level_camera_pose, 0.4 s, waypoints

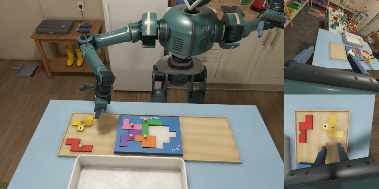R -214 759 665, -30 95 -8, -22 1 98, 34. L 573 462 840, -25 50 -83, -97 -17 19, 110. Base. Camera 847, 0 69 72, 100 0 0
R447690416470595492478501598034 L643615460475550417403483519110 B500500500

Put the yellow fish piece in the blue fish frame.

R432694417468595496490501600034
